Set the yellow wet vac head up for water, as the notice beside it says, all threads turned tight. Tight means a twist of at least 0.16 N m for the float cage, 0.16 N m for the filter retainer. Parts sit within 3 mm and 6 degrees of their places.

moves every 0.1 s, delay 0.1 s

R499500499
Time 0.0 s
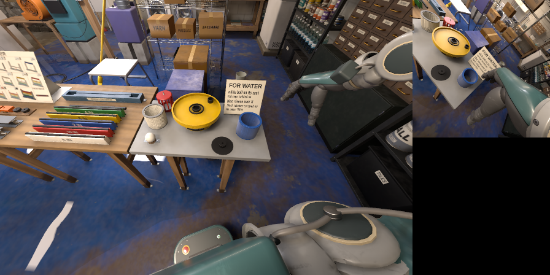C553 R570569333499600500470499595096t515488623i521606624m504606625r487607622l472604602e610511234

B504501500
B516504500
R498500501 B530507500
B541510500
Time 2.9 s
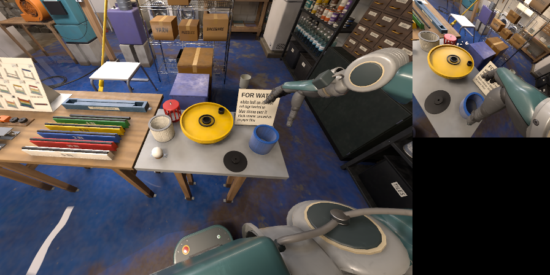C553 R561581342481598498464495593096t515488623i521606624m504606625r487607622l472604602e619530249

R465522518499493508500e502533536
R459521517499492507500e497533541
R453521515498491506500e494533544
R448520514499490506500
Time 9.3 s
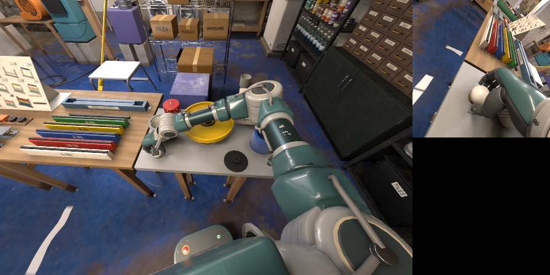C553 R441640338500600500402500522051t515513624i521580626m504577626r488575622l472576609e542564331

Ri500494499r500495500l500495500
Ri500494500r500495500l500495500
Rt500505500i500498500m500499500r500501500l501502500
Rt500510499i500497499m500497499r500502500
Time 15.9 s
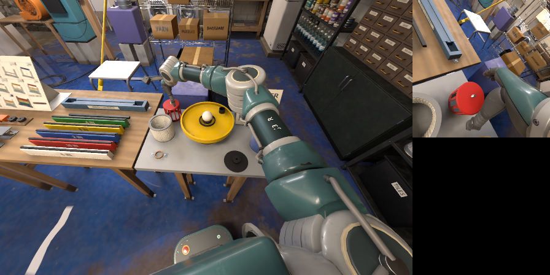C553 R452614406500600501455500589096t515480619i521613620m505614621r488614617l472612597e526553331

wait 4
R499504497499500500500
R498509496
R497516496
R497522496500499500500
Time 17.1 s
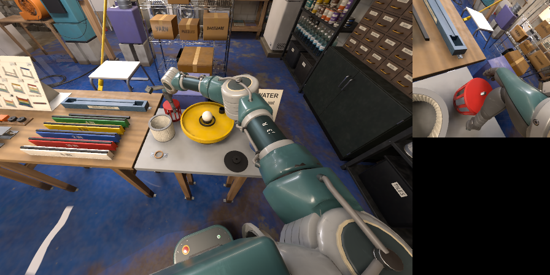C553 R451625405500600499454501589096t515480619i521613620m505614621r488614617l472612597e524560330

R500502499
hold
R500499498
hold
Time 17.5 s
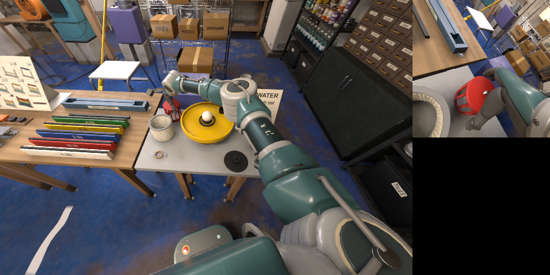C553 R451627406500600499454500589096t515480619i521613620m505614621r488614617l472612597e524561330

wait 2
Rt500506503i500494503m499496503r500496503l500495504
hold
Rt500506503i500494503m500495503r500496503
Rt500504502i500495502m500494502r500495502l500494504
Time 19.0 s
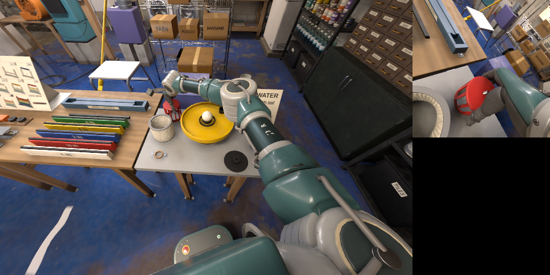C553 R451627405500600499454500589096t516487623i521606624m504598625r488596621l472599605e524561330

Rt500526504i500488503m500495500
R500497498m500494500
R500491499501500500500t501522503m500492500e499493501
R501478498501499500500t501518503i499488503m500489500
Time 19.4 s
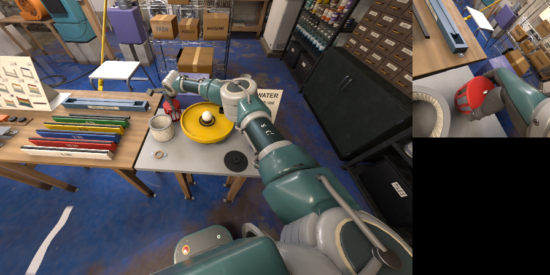C553 R451627405500600499454501589092t515495625i521604625m504600625r487598621l472598605e524561330

R502464496501496500500
R506455494500490500500
R511450492500484500500
R517450490500480500500t500520503i500489503m501491500e528481502
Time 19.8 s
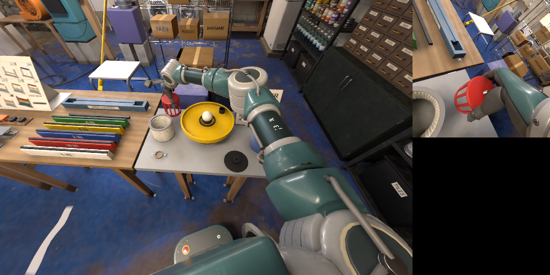C553 R452614404500600500447500585093t516493625i521603625m503599625r487598621l472598605e529553331

R522454487500477500500
R526460483500476500500
R530466481499475500500
R534472479499475500500
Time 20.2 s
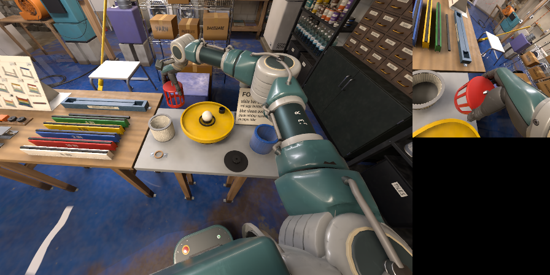C553 R461594399500600501423499563093t516493625i522604625m504599625r487598621l472598605e544546331

R538479477499475500500
R540486475499475500500
R542491474499475499500e532503492
R542496474499476499500
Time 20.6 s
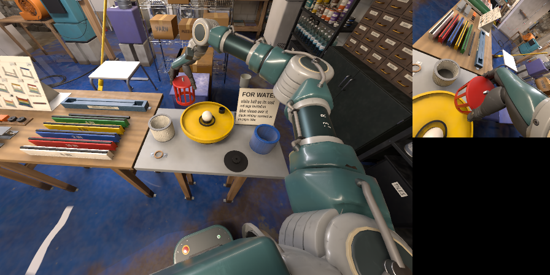C553 R477584390500600501405499530093t516493625i522604625m504599625r487598621l472598605e560547328

R542501474499478500500
R538505476499481500500
R532508480499486499500
R523508485499490499500
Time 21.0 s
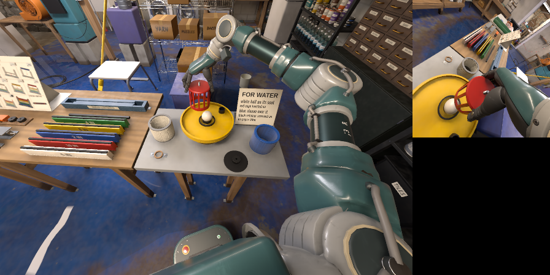C553 R495584379499600501400499498093t516493625i522604625m504599625r487598621l472598605e574549323

R514508490499494500500
R506505495500497500500
hold
Rt500519503i498488503m500491501
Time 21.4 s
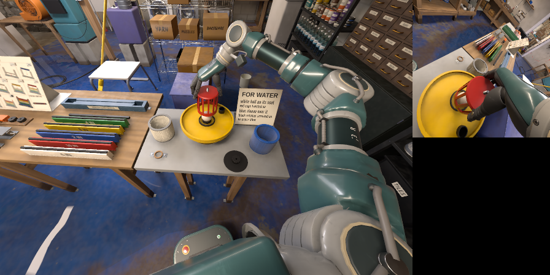C553 R502587375499600501401500487093t516493625i522604625m504599625r487598621l472598605e579552321

hold
hold
hold
hold
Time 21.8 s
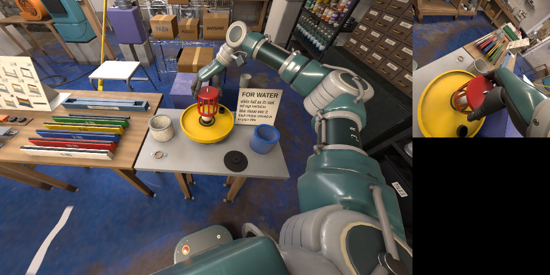C553 R502587375500600500401500487093t516493625i520604625m504599626r487598621l472598605e579552321

hold
R499502498
R498508497
R498516497t499518503i500488503m501491500
R498523497
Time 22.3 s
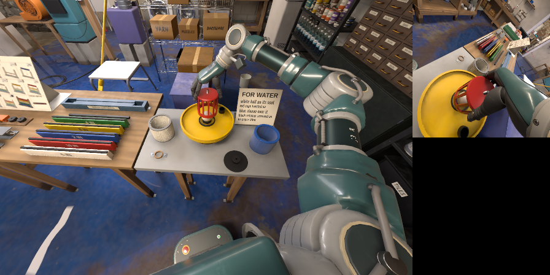C553 R502590375500600500401500487093t516493625i520603625m504599626r487598621l472598605e579553321

R498525498
R499522498
R499517498
R499511498
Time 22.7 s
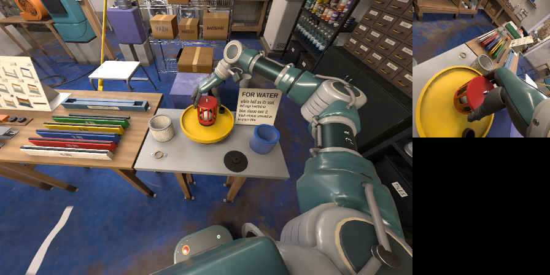C553 R502600375500600500401500487093t515493624i521603625m504599626r487598621l472598605e579557320

R499507499
R499504498
R499503497500503500500
R499503498500509500500
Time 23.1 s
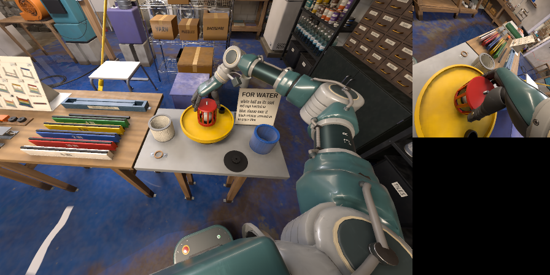C553 R501603375500600501401500488093t515493624i521603625m504599626r487598621l472598605e580559320

R499503498500518500500
R499503498500528500500
R499503498500537500500
R499503498500544500500t502518503
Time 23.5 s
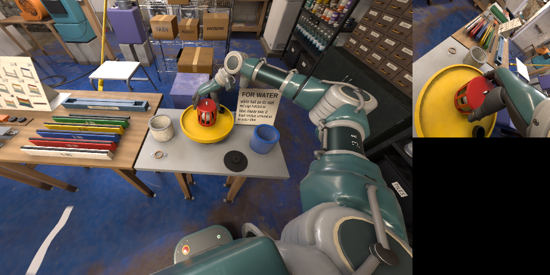C553 R501604375500600501402500520093t514493624i521603625m504599626r487598621l472598605e584558318

R499503498500547500500
R499503498500547501500
R498502498500547501500
R498502498500548500500
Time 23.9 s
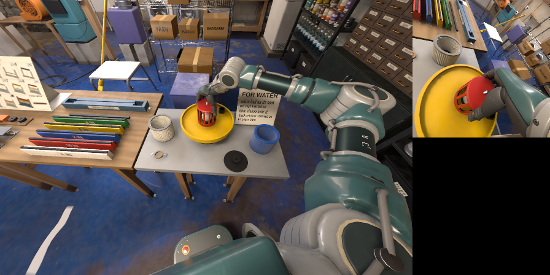C553 R501604375500600500437500578092t515494625i521603625m504599626r487598621l472598605e589555315

R499502499500548500500
R499503499501548500500
R499502499501548500500
R500502499500548499500
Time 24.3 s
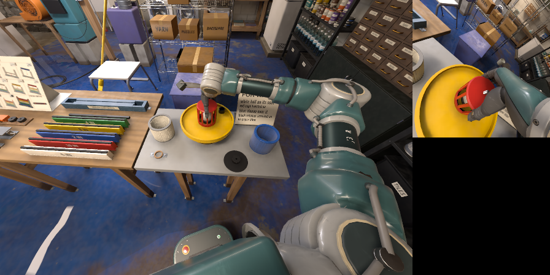C553 R500604375499600500504500600092t515494625i521603625m504599626r487598621l472598605e580556320

R500503499500548499500
R500502499500547499500
R500502499500541499500
R500503499501534499500
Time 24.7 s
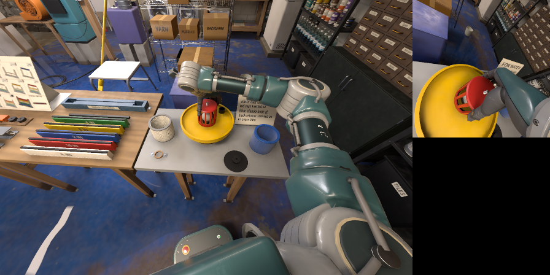C553 R501604376499600500567501574092t516494625i521603625m504599626r487598621l472598605e564558327

R500503498501526499500
R500503498500520500500
R500502498500518500500
R500502498500518499500
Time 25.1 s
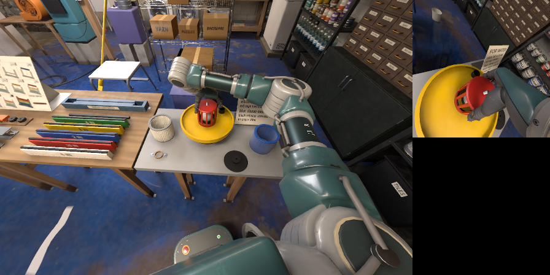C553 R501605376499600501589501546092t516494625i522603625m504599626r487598621l472598605e555560330

R500502498499518499500t502516503i497488503
R500502498499517499500
R500502498500513499500
R499499499500498500500
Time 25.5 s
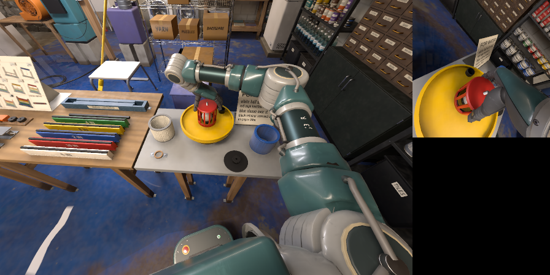C553 R501605376500600500597500523094t515492624i521603625m505598626r487598621l472598605e549552331

hold
hold
hold
hold
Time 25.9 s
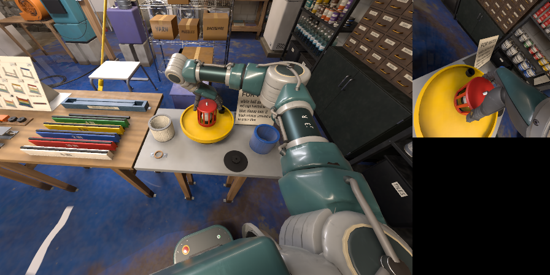C553 R501604376499600500596500526093t518492624i519603625m503597626r487598621l472598605e549551331

R499499498t499515503i500491502m501494500
R499498498t500505501i500497501m500498500
R499493499t500499500i499500500m500501500
R498486498i500501500r500502500l500502499e498489500
R499477498t500498499i500502499m500502500r500503500l500503499e499480499
R501474498i500503499m500502500r500503500l500503498e500476498
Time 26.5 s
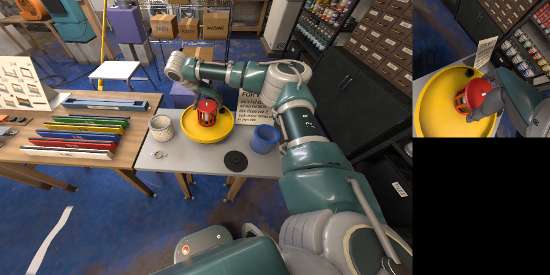C553 R501602376499600500596501526096t518491624i519603625m503599626r487598621l472598605e550548330

R508481496t500495498i500508497m500506500r500506500l500506497e506479497
R518491493500500499500t498490495i501514493m500513495r500514496l499514491e516483495
R533499489500498499500t498487493i501516490m501512494r500518492l499516488e532485491
R544504485500495500500t498485491i501515489m501512492r501517489l498514487e546492487
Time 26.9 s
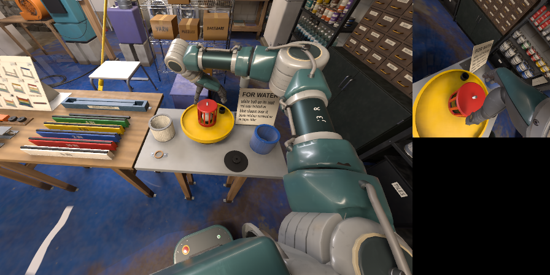C553 R505594375500600500596500527096t517485622i519610622m503607625r487607621l472608600e553539329

R552507481500492500500t498490493i501509492m500512492
R555509480500491500500t499495496i501503497m500509494l499505495
R556512480499490500500
R555513481499490500500m500502499l500502498
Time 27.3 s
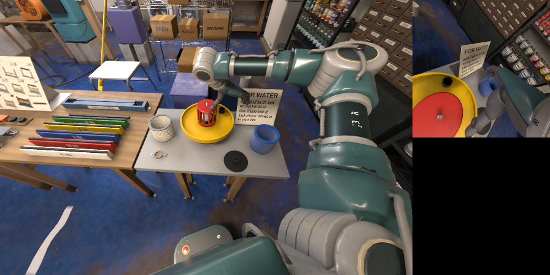C553 R527597368500600501593500537096t515470612i521624612m504622615r488624610l470620590e576538321

R554514481500490499500l501499501
R554516481500490499500e551513456
R552518482500490500500e544515454
R547519483500491500500e539517453
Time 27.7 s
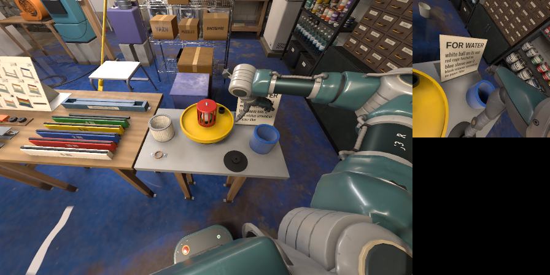C553 R551604360500600500586500551096t515470612i521623613m504624614r488624610l471620589e599544304

R538518486500494500500
R528517490500496499500
R516514494500497499500
R508510496
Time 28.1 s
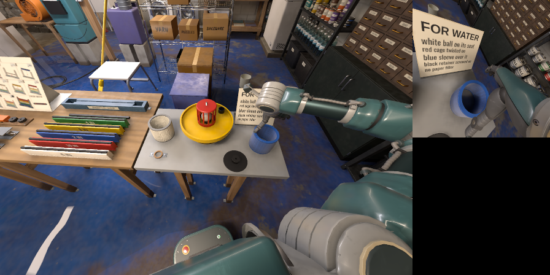C553 R568612355500600500580500560096t515470612i521623613m504624614r488624610l471620589e612550288

R502505498
hold
hold
R500499499
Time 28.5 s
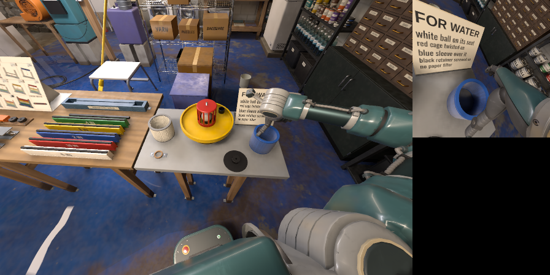C553 R571615354500600500580500561096t515470612i521623613m504624614r488624610l471620589e613551286

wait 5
R499499499
R499499500
hold
hold
hold
R499503498
R499509498
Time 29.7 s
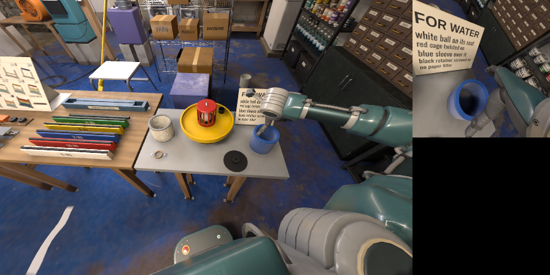C553 R570615354500600500580500561096t515470612i521623613m504624614r488624610l471620589e613551286

R499516498
R499521499
R499522499
R499518499
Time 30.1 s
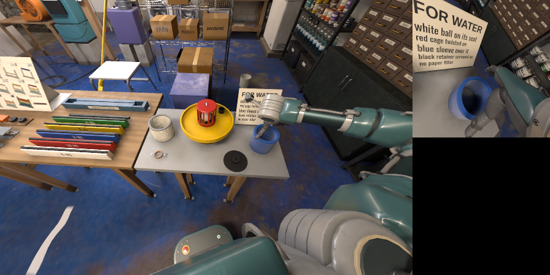C553 R570622354500600500580500560096t515470612i521623613m504624614r488624610l471620589e612552287

R500512498
R500506498
R499502499
hold
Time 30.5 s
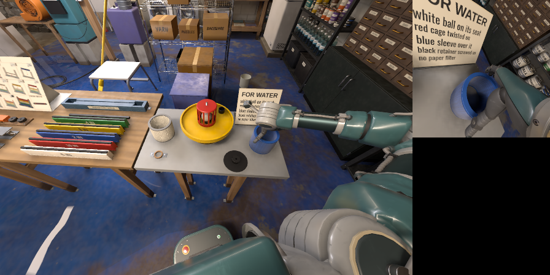C553 R571628354501600500580500561096t515470612i521623613m504624614r488624610l471620589e612553288

hold
hold
Rt500503502i500495504m500495504r500496504l501496504
hold
Rt500503502i500495504m500495504r500495504l501496504
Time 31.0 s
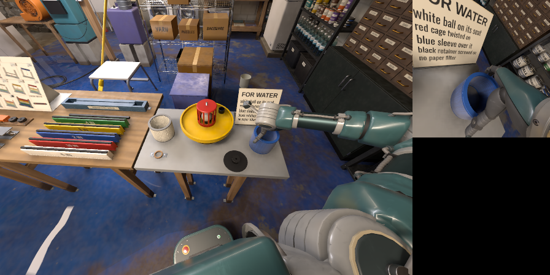C553 R570628354500600500580500561096t515472613i521621615m504621616r488622612l472618592e611553289

Ri500494504m500495504r500494504l500495504
Rt500502502i500494504m500494504r500494504l500495504
Rt500503502i500494504m500494503r500495503l500495504
Rt500504502i500499500m500494503r500494503l500495504
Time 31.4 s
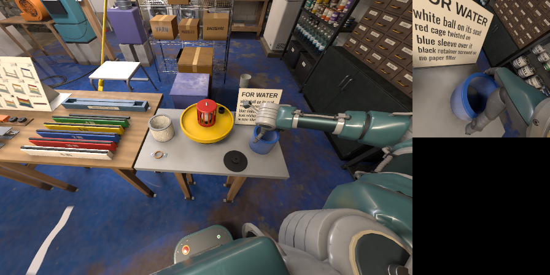C553 R570628354500600500580500561096t515475616i521614620m504614621r488615617l472612597e611553289

Rt500504502m500495503r500495503l500495504
R500500499500499501500t500499499m500495503r499495503l500495503
Rm500495502r499496502l500494504
R500499499500500500500t500502501m500499500r500497501l500498501
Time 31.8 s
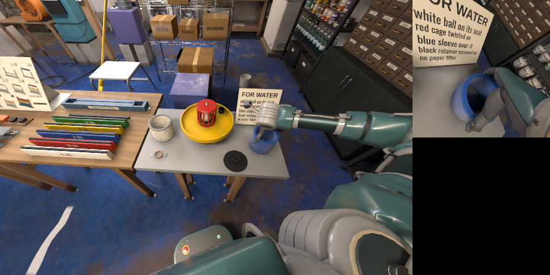C553 R570628354500600500579500561096t515476617i521614619m504608625r487609621l472605602e612553288

Rt499512505i500496502m500499500
Rt500517507i500493503m500497500
Rt500515505i500492503m500493501
R499496499t500511503i499491503m500491501r500496501
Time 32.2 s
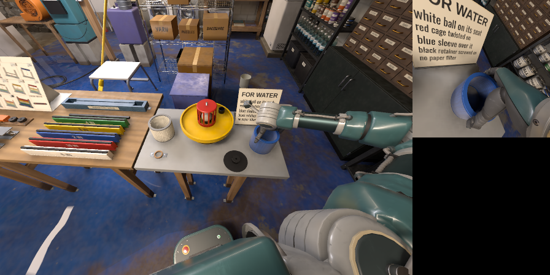C553 R570628354500600500579500561096t515483620i521613620m504610624r488607621l473601604e612553288

R499490499t499509502m500490501r500497501
R495479500501498500500
R490466502501495500500t496508501r501496501
R484457503500491500500
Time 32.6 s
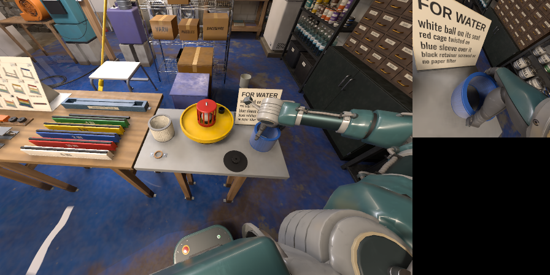C553 R569622354499600500578500563096t517485621i521613619m503611624r487607621l473601604e612552287

R476453506500485500500
R470454508500480500500e496489505
R467457509500477499500t496507501i500490503e494486508
R465460510500476499500
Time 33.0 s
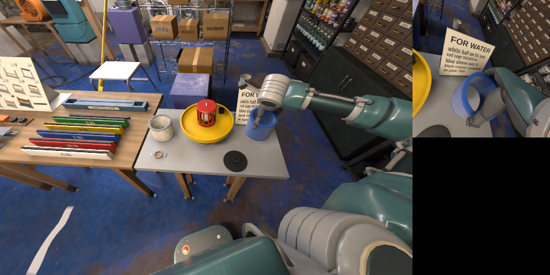C553 R558602358499600500560500580096t516485621i521613620m504611624r487607621l473601604e612550288

R464463510500476500500
R463466510500476501500t496506501m501489502r500495502
R462468510501475501500
R460470511501475500500
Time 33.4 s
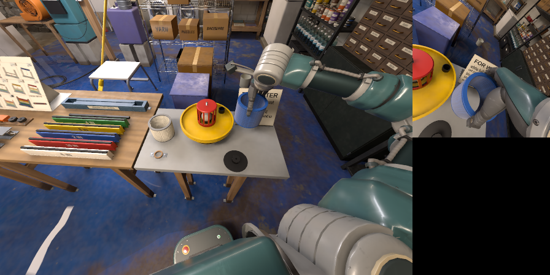C553 R543586362500600500527500596096t515484620i521611620m504610624r487606622l473601604e608543294

R459471511500475500500
R458473512500475500500
R456475512501476500500
R454479513501478500500e477485520
